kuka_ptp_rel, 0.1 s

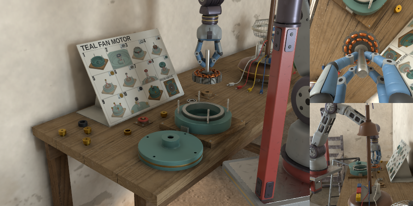R joints -9 25 98 -1 56 -60, 864 81 167, 2 -1 -100, 35 94 0, 9, tips 18 -12 145, 18 13 146, -18 4 145, -18 -5 145. Torso joints 298. Base. Camera -348 608 530, 90 -23 -38, -26 -97 0

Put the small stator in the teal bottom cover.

PTP_REL {A1 -1.16, A2 -2.06, A3 2.33, A4 -0.06, A5 -0.20, A6 0.82}
GRIP(0.0)
